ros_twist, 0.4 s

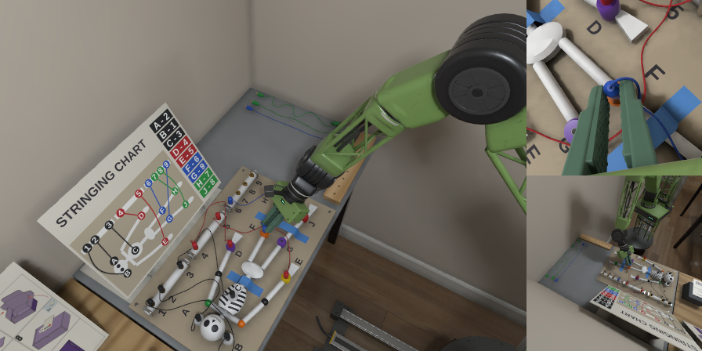R 802 373 51, 11 64 -76, 99 -17 0, 12. Base. Camera 400 695 979, 47 -38 -80, -62 -78 0

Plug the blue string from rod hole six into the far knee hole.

twist: {linear: {x: 0.001, y: 0.003, z: -0.031}, angular: {x: 0.01, y: 0.00, z: 0.01}}
gripper: {position: 0.000}
cmd_vel: {linear: {x: 0.000, y: 0.000}, angular: {z: 0.000}}
